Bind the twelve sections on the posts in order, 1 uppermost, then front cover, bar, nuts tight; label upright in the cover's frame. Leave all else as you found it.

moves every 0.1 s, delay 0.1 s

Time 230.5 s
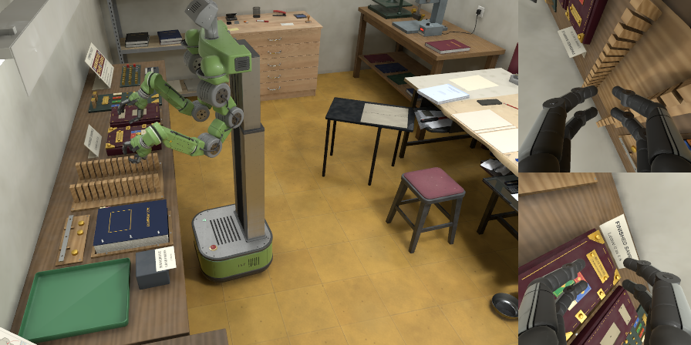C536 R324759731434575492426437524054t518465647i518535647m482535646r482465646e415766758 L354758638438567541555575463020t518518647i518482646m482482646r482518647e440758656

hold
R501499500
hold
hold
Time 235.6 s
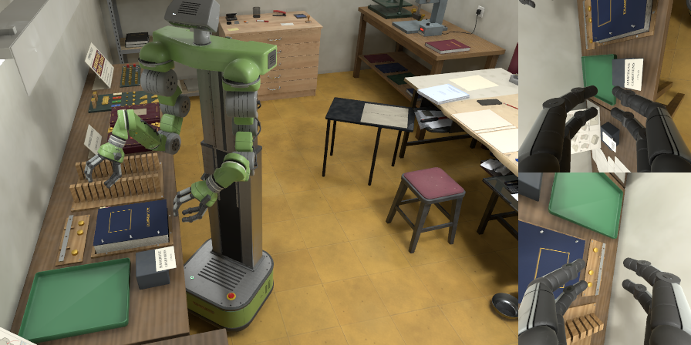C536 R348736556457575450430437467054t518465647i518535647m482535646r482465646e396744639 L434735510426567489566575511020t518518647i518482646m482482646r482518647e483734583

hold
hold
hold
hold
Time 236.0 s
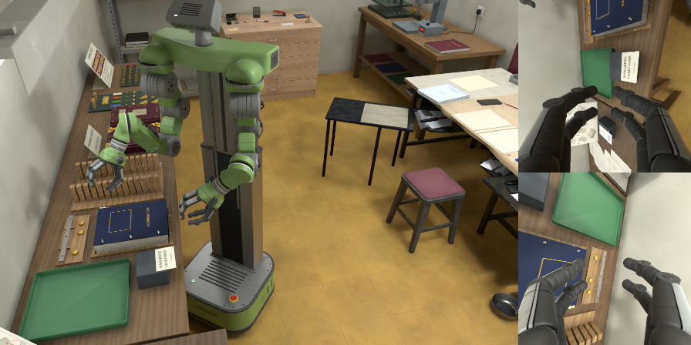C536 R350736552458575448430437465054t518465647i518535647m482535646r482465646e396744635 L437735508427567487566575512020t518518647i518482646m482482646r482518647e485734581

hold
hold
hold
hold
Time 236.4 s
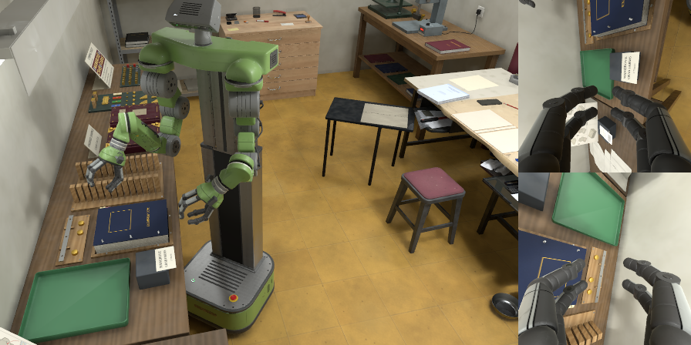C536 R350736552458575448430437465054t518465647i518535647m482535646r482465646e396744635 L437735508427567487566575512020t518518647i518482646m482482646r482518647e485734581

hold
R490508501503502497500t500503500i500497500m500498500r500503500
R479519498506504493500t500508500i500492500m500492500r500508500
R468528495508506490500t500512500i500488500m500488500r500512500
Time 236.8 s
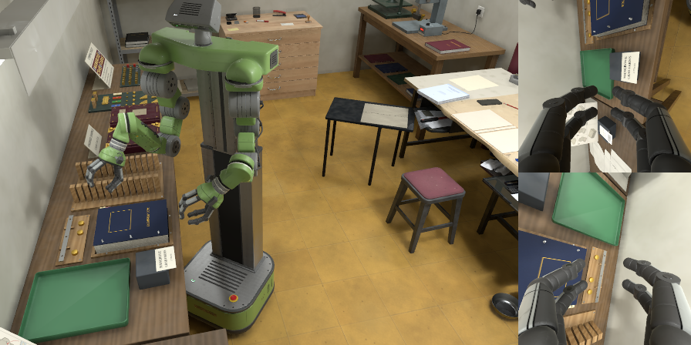C536 R348738552460578451428440465052t518466647i518534647m482534646r482466646e395743632 L437735508427567487566575512020t518518647i518482646m482482646r482518647e485734581

R461534494510507488500t500504499i500494499m500494499r500506499
R456538494512509487500t500514496i500479494m500479494r500521494
R453541495513509486500t500502500i500497500m500497500r500503500
R452542495513509485500t500508499i500489498m500490498r500510498
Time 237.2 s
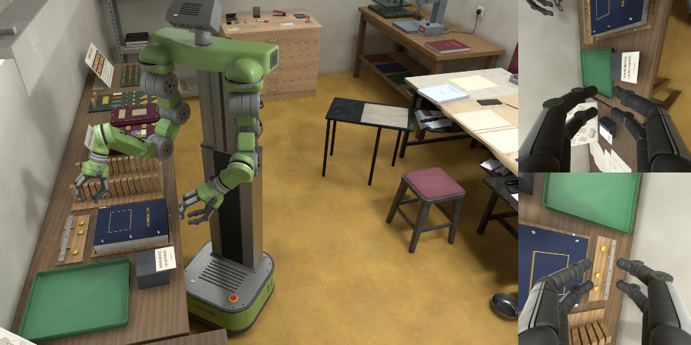C536 R334751550469589466417457465030t518476645i518522645m482523645r482477645e388740624 L437735507427567487566575512020t518518647i518482646m482482646r482518647e485734581

R452542495513509485500t500496502i500507503m500506503r500494503
R452542494513510486500i500505502m500505502
R454542494513509487500e454484465 Le500499499
R461540495510507489500
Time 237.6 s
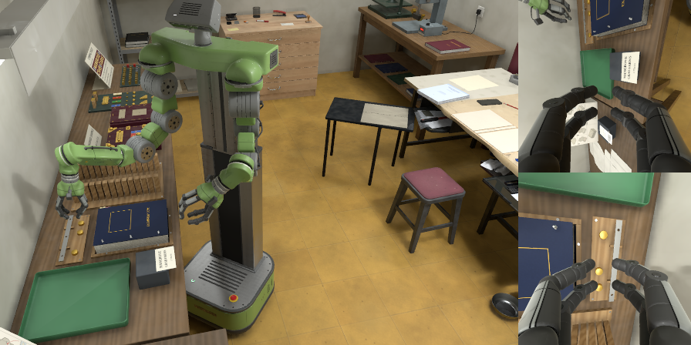C536 R314770548487598487406484471026t518478646i518520646m482520646r482480646e372734610 L437735508427567487566575512020t518518647i518482646m482482646r482518647e485734581

R471537497507506491500
R483531499504504496500
R494524500502501499500
R500513500
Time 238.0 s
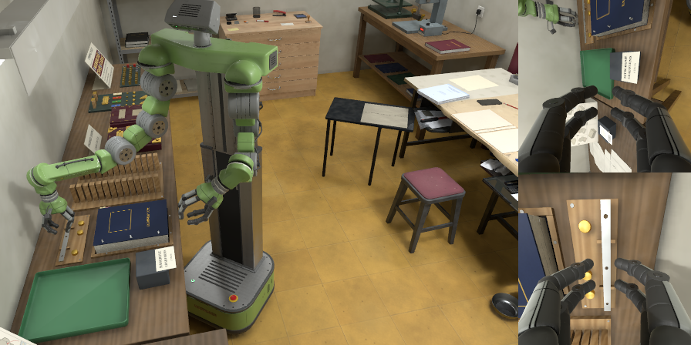C536 R301787547501600500402501479029t518477646i518522647m482523646r482478647e357728600 L437735507427567487566574512020t518518647i518482646m482482646r482518647e485734581

R501504500
hold
hold
hold
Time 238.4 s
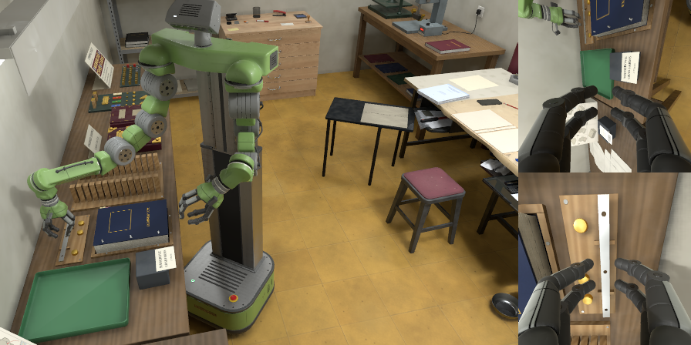C536 R301789547500600500402500479029t518477647i518522647m482523646r482478647e357729600 L437735508427567487566575512020t518518647i518482646m482482646r482518647e485734581

hold
hold
R502499500
hold
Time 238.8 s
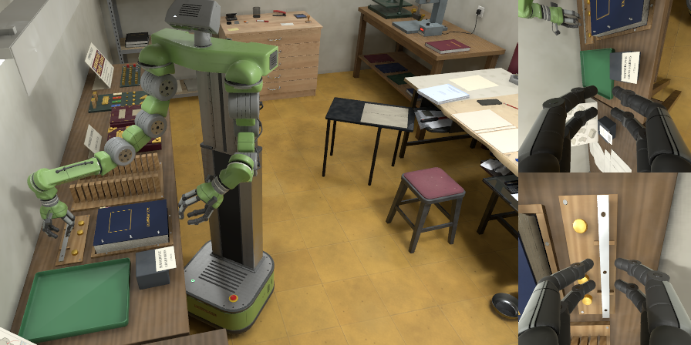C536 R301789547500600500402500479029t518477647i518522647m482523646r482478647e357729600 L437735508427567487566574512020t518518647i518482646m482482646r482518647e485734581

hold
hold
R500511501
R500523502500501500500
R500527502
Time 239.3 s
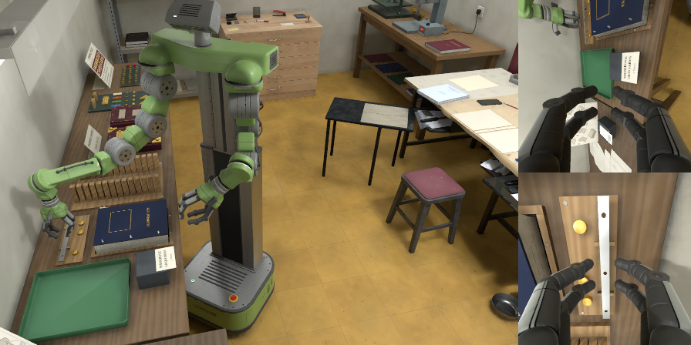C536 R301791546500600500402500479029t518477647i518522647m482523646r482478647e357729600 L437735508427567487566574512020t518518647i518482646m482482646r482518647e485734581

R499522501
R500513501
hold
hold
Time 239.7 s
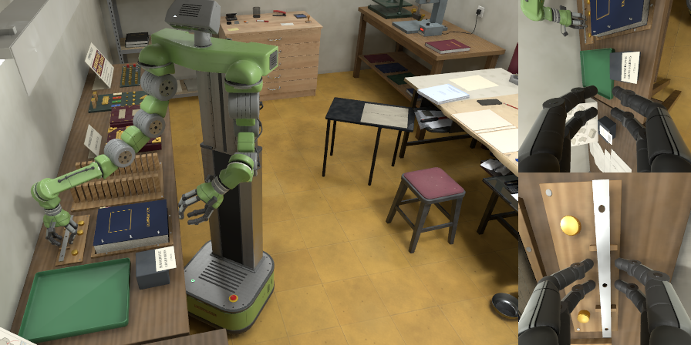C536 R301801547500600500402500479029t518477647i518522647m482523646r482478647e357731600 L437735508427567487566574512020t518518647i518482646m482482646r482518647e485734581

hold
hold
Rt500503500i500497500m500498500r500503500
Rt500505500i500495500m500495500r500505500
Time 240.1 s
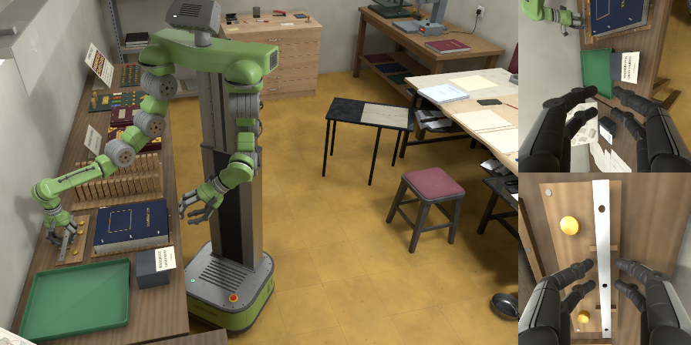C536 R301801547500600500402500479029t518477647i518522647m482523646r482478647e357731600 L437735508427567487566574512020t518518647i518482646m482482646r482518647e485734581

Ri500495500r500505500
Rt500505500i500495500m500495500r500505500
Rt500505500i500495500m500495500r500505500
Rt500505500i500495500m500495500r500505500
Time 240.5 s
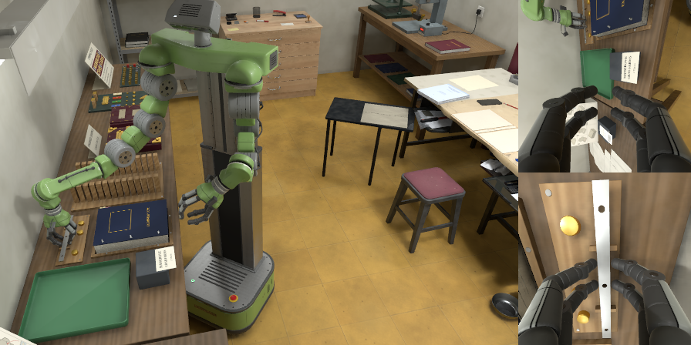C536 R301801547500600500402500479016t518484647i518516647m482517647r482484647e357731600 L437735508427567487566574512020t518518647i518482646m482482646r482518647e485734581

Rt500501500i500499500m500495500r500505500
Rt500506497i500489496m500491496r500510496
Rt500518491i500472486m500474487r500526486
Rt500529484i500459474m500461475r500540474
R502497501t500530482i500458471m500459472r500542471
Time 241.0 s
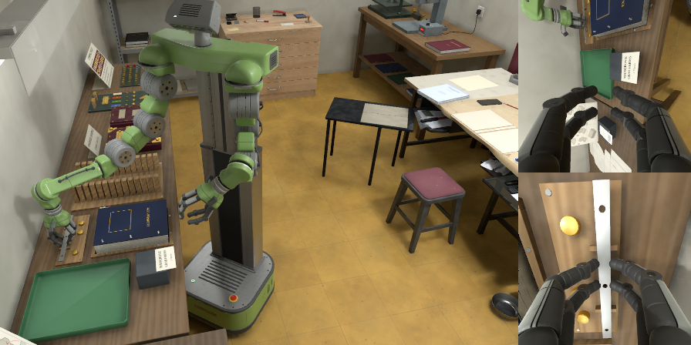C536 R301801547500600500402500479012t518486646i518514646m482515646r482486646e357731600 L437735508427567487566574512020t518518647i518482646m482482646r482518647e485734581

R505484501500497500500r500541472
R510470501500494500500t500529483
R521459501500488500500
R531457501500482500500i500458471
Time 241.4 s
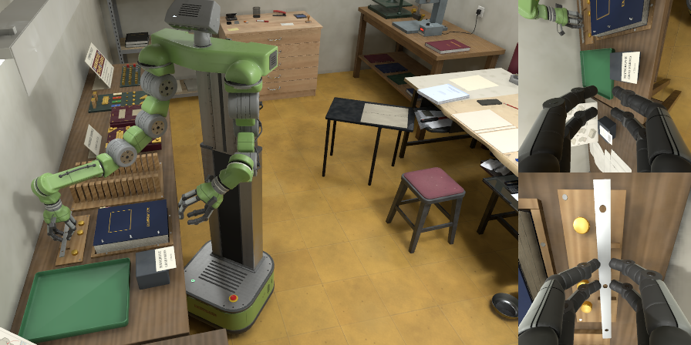C536 R303793547500600500403500474011t519487645i518514646m482514646r482487646e358731601 L437735508427567487566574512020t518518647i518482646m482482646r482518647e485734581

R539467501500477500500
R543482501501474500500
R544493501501473499500
R544497501501473499500
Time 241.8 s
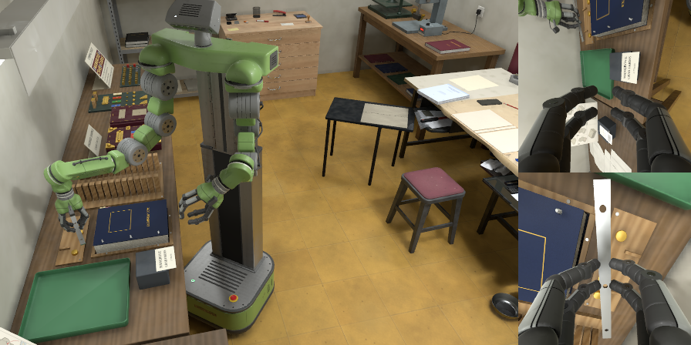C536 R322781547499600500420499440011t519487645i518514646m482514646r482487646e370734606 L437735508427567487566574512020t518518647i518482646m482482646r482518647e485734581

R544499501500473499500
R545499501500473499500
R545499502501473499500
R545500502501473500500
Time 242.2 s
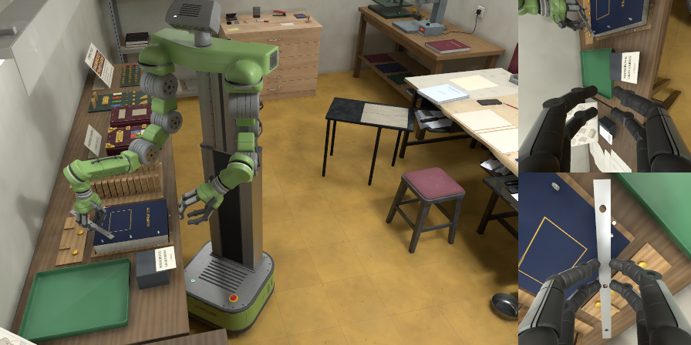C536 R337781547500600499445499417011t519487645i518514646m482514646r482487646e378736609 L437735508427567487566574512020t518518647i518482646m482482646r482518647e485734581

R544501501500474499500
R544503501500474499500
R544504501500473499500
R543505502501473500500
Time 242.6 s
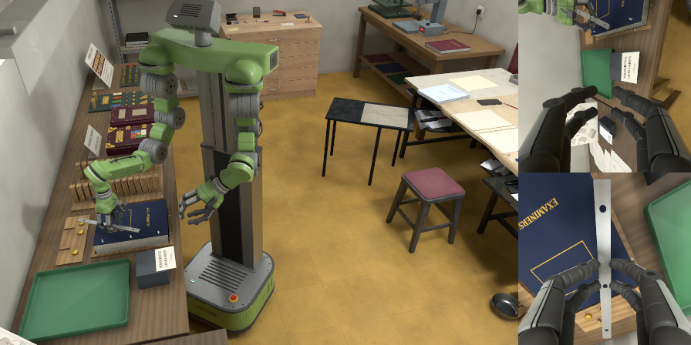C536 R355782547500600500479499402011t519487645i518514646m482514646r482487646e386739614 L437735508427567487566574512020t518518647i518482646m482482646r482518647e485734581

R540505502501476500500
R535505501500479499500
R527504501500484499500
R519503501500488499500
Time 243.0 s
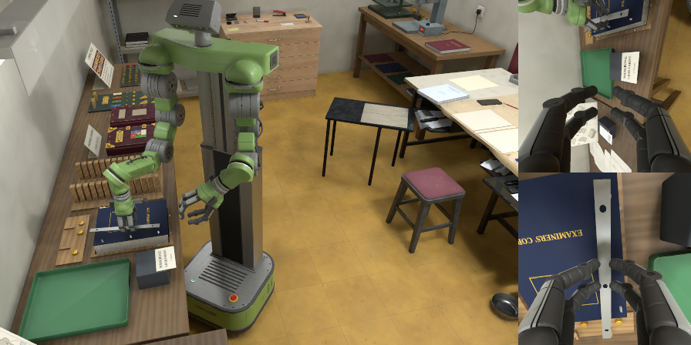C536 R371784547500600500513500401011t519487645i518514646m482514646r482487646e392741618 L437735508427567487566575512020t518518647i518482646m482482646r482518647e485734581

R510500501
R503499501500498500500
R500499501500500500500
hold
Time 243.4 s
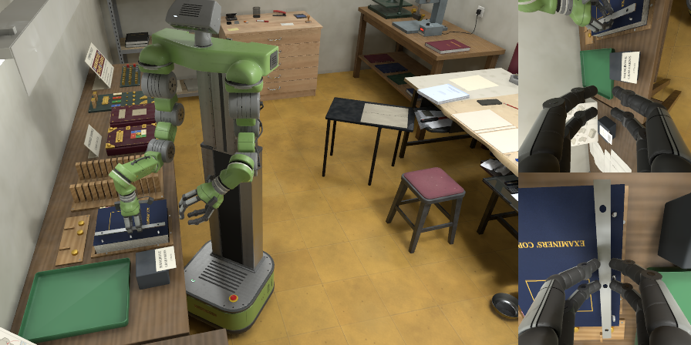C536 R375785547500600500521500402011t519487645i518514646m482514646r482487646e393742620 L437735508427567487566575512020t518518647i518482646m482482646r482518647e485734581

R500500500
R500502495
R501505490
R501505490
R501504494499499501500
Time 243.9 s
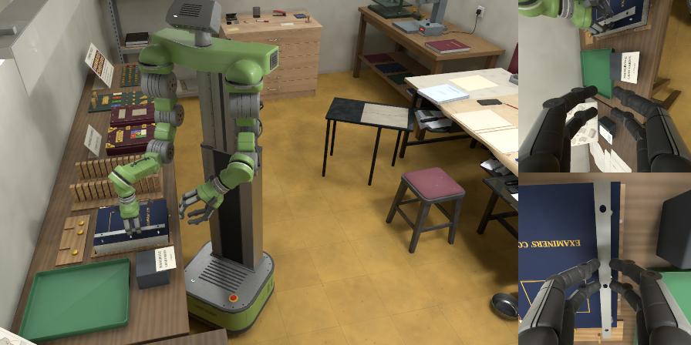C536 R375786545500600500521500402011t519487645i518514646m482514646r482487646e393742617 L437735508427567487566575512020t518518647i518482646m482482646r482518647e485734581

R501503498
R501501500
R500502501
R500504501
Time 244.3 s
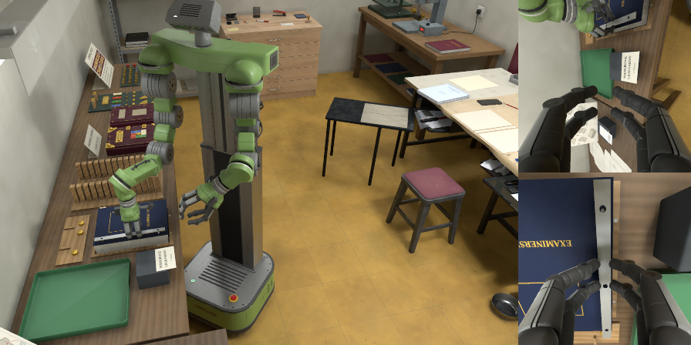C536 R375788543499600500521500402011t519487645i518514646m482514646r482487646e393743616 L437735507427567487566575512020t518518647i518482646m482482646r482518647e485734581

R500505501
R500504501
R500502501
hold
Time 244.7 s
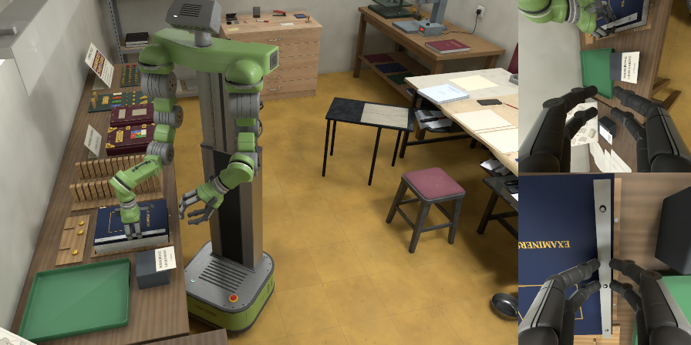C536 R375790543499600500521500402011t519487645i518514646m482514646r482487646e393743617 L437735507427567487566575512020t518518647i518482646m482482646r482518647e485734581

hold
R500501501t500515493i500476488m500477489r500523489
Rt501500500i500499500m500499500r500501500
Rt500499500i500501500m500501500r500499500
Rt500499500i500502500m500501500r500499500
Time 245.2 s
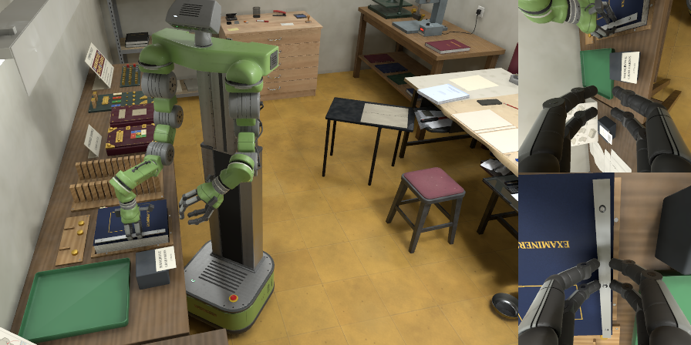C536 R375790543499600499521499402013t519486646i518514646m482515646r482486646e393744617 L437735508427567487566575512020t518518647i518482646m482482646r482518647e485734581

Rt500499500i500502500m500501500r500499500
Rt500498500i500502500m500502500r500498500
Rt500493500i500506500m500506500r500492500
Rt500491500i500506500r500490500
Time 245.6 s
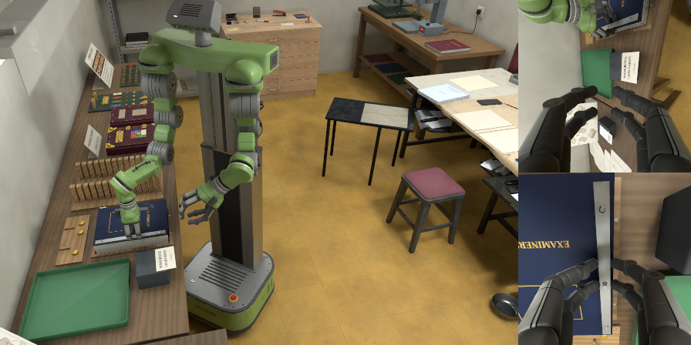C536 R375790543499600499521500402018t519484646i518517647m482517646r482484646e393744617 L437735508427567487566575512020t518518647i518482646m482482646r482518647e485734581

Rt499490501r500490501
Rt499492501m500502500r500492501
R500494502r500494501
R500484502t500499500i500498499m500499499r500499500
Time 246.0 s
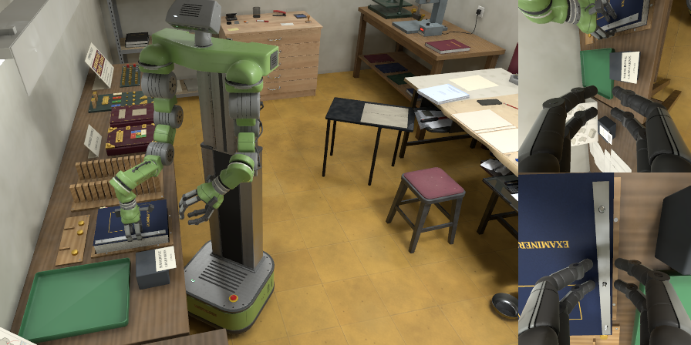C536 R375790543499600499521500402031t518475646i518523647m482522646r482476646e393743616 L437735508427567487566575512020t518518647i518482646m482482646r482518647e485734581

R500476501t500509498i500488496m500488496r500513497
R500476501t501520494i500475490m500475490r500528490
R500483501t500502501i500504501m500504501r500500501
R500492501r500491503
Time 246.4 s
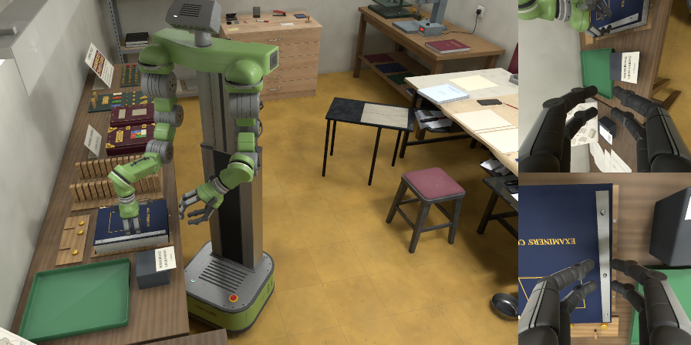C536 R375783543499600499521499402013t518482644i518511643m482511643r482486643e393740616 L437735508427567487566575512020t518518647i518482646m482482646r482518647e485734581

R500497501
Rt500497501
Ri500502501m500502501
Rt500497501i500503501m500503501r500497501
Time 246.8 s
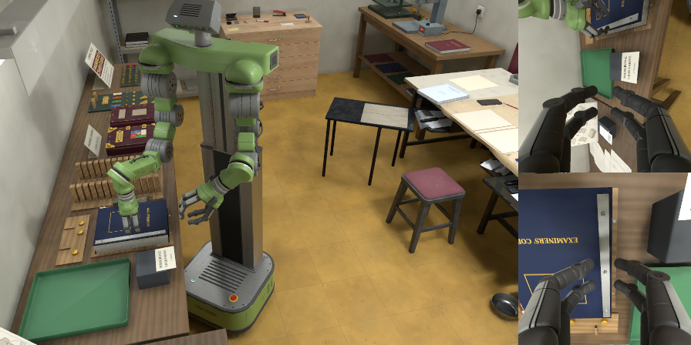C536 R375781543499600500521500402029t518477647i518523646m482523646r482477646e392739616 L437735507427567487566575512020t518518647i518482646m482482646r482518647e485734581

Rt500485504i500515504m500515504r500485504
Rt500467504i500533504m500533504r500467504
Rt500460500i500542500m500542500r500457500
Rt500466496i500536496m500536496r500463496
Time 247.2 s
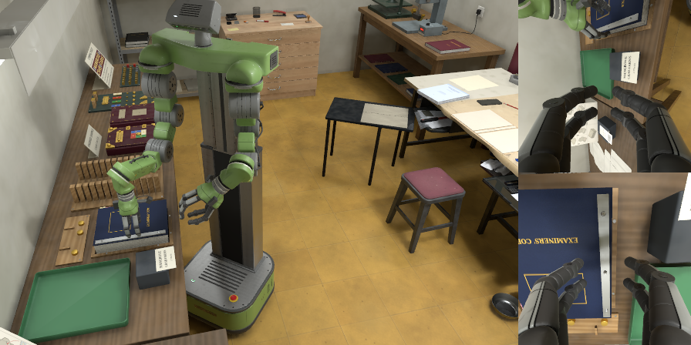C536 R375781543499600500521500402075t518454651i518545651m482545651r482455651e392739616 L437735508427567487566575512020t518518647i518482646m482482646r482518647e485734581

Rt500480495
Rt500490497
Rr500497499
Rt500499500
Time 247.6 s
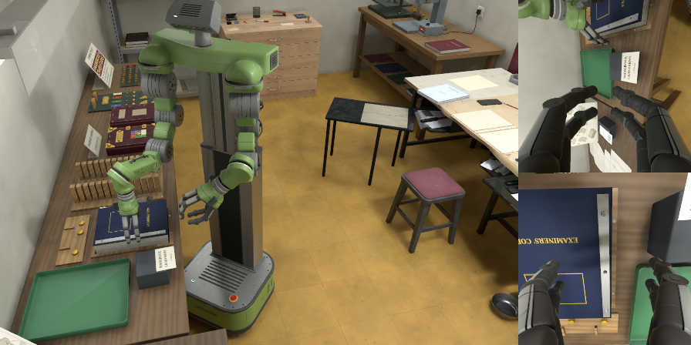C536 R375781543499600500521500402126t518426646i518573647m482573647r482426647e392739615 L437735508427567487566575512020t518518647i518482646m482482646r482518647e485734581

Ri500501500m500501500
R497499500500498500500t500511500i500495500m500494500r500506500
R490499498500494501500t500513500i500489500m500488500r500511500
R480500495499488502500t500511500i500489500m500489500r500511500
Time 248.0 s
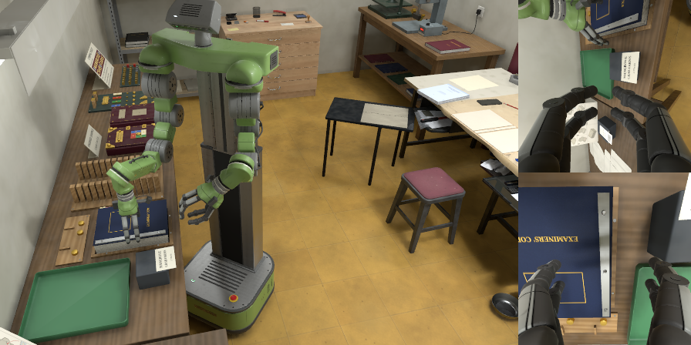C536 R374780543499600500523500403122t518432647i518570647m482570647r482430647e392739615 L437735508427567487566575512020t518518647i518482646m482482646r482518647e485734581

R470501493499482503500t500507500i500489500m500489500r500511500
R459501490499476503500t500506500i500489500m500489500r500511500
R450502487499470502500t500505500i500489500m500489500r500511500
R443503485499465501500t500505500i500489500m500489500r500511500
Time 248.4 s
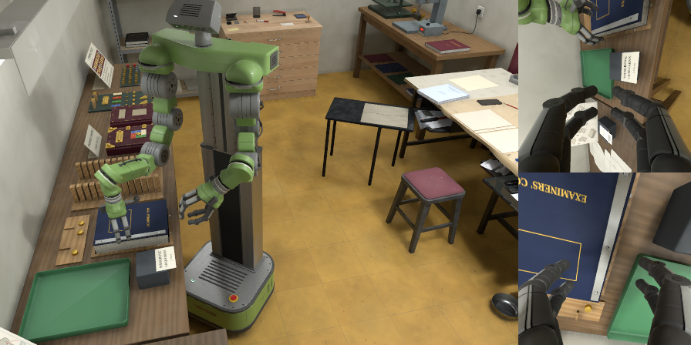C536 R360781539496600498550500414097t518443647i518556647m482555647r482444647e389740611 L437735508427567487566575512020t518518647i518482646m482482646r482518647e485734581

R440504485499462501500t500506499i500489498m500489497r500511498
R439505485499462501500t500507500i500489494m500489493r500511494
R440507485499463501500t500508500i500488488m500488487r500512488
R445512487499465501500t500509498i500488486m500488487r500513486
